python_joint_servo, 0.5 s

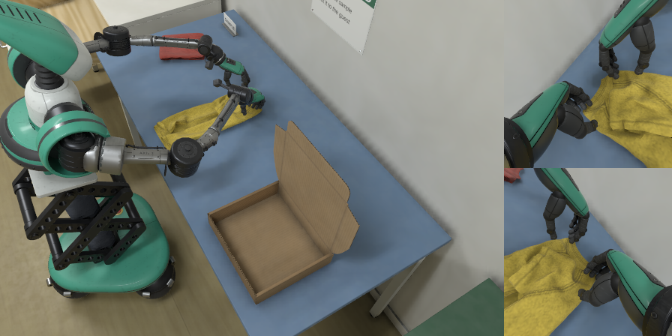R joints 82 27 -75 66 72 -49 9, 687 -68 40, 0 11 -99, 87 49 6, 33, tips 14 22 125, 21 70 125, 4 70 125, -13 70 121, -27 72 109. L joints 84 22 -76 58 76 -47 5, 706 56 38, 1 -13 -99, -87 49 -7, 30, tips 15 -24 124, 21 -69 125, 4 -70 125, -13 -70 122, -27 -70 110. Torso joints 199. Base. Camera 103 -1083 1194, 31 52 -80, 87 -50 1
right.servo_j([1.434, 0.471, -1.300, 1.153, 1.256, -0.854, 0.162])
right.gripper.move(0.033)
right.move_thumb(0.014, 0.022, 0.125)
right.move_index(0.021, 0.070, 0.125)
right.move_middle(0.004, 0.070, 0.125)
right.move_ring(-0.013, 0.070, 0.121)
right.move_little(-0.027, 0.072, 0.109)
left.servo_j([1.466, 0.387, -1.327, 1.005, 1.332, -0.817, 0.082])
left.gripper.move(0.030)
left.move_thumb(0.015, -0.024, 0.124)
left.move_index(0.021, -0.069, 0.125)
left.move_middle(0.004, -0.070, 0.125)
left.move_ring(-0.013, -0.070, 0.122)
left.move_little(-0.027, -0.070, 0.110)
torso.move(0.199)
base.move(0.000, 0.000, 0.000)

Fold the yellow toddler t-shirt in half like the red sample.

right.servo_j([1.452, 0.332, -1.287, 0.894, 1.291, -0.864, 0.061])
right.gripper.move(0.032)
right.move_thumb(0.015, 0.023, 0.125)
right.move_ring(-0.013, 0.071, 0.121)
left.servo_j([1.477, 0.289, -1.335, 0.859, 1.324, -0.835, 0.079])
left.gripper.move(0.031)
left.move_thumb(0.015, -0.023, 0.124)
left.move_middle(0.004, -0.069, 0.125)
left.move_little(-0.027, -0.072, 0.110)
